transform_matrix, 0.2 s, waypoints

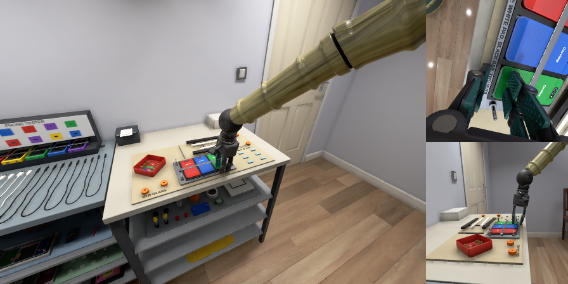R 688 -77 41, 18 7 -98, 92 35 19, 30. Camera 141 -5 475, 87 -4 -50, -5 -100 0
matrix: -0.355 0.918 0.176 0.688 0.935 0.348 0.067 -0.077 0.000 0.188 -0.982 0.041; gripper: 0.030

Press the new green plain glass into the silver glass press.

matrix: -0.354 0.923 0.149 0.684 0.935 0.351 0.051 -0.079 -0.005 0.158 -0.987 0.042; gripper: 0.029
